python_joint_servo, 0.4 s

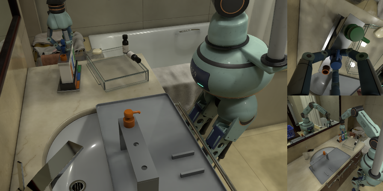R joints 23 45 70 2 57 170, 563 -241 933, 0 -1 -100, -97 24 -1, 26, tips 0 -19 146, 19 12 146, -18 12 146. Torso joints 289. Base. Camera 604 863 1413, -27 -78 -57, -94 33 -1
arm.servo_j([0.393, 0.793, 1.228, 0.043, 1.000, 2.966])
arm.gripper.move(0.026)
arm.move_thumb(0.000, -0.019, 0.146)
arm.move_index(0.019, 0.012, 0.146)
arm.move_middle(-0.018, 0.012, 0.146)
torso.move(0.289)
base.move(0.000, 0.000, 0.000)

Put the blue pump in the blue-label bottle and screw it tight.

arm.servo_j([0.393, 0.783, 1.228, 0.043, 1.010, 2.966])
arm.gripper.move(0.030)
arm.move_thumb(0.000, -0.022, 0.146)
arm.move_index(0.022, 0.013, 0.146)
arm.move_middle(-0.021, 0.014, 0.146)
